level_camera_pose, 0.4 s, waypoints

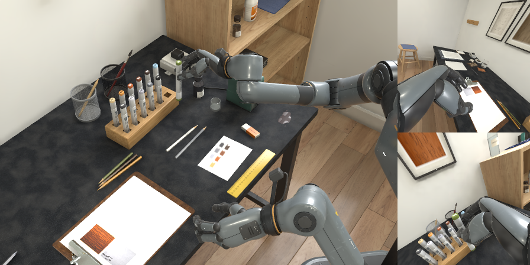R -52 868 1071, -85 51 -13, -15 -1 99, 9, tips 17 34 123, 25 59 124, 6 59 124, -13 42 57. L 23 866 573, -55 55 63, 74 -2 67, 36, tips 17 -20 124, 26 -73 125, 6 -73 125, -13 -40 67. Camera 1075, 0 72 69, 100 0 0
R487717518415551487485499599009t500500500i500500500m500500500r500500500 L506717393445555563574498567036t500500500i500500500m500500500r500500500

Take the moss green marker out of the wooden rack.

R487718477424556466457497590000t506538480i499482492m500480489r500499500 L501711400467552579591497541036i500500501
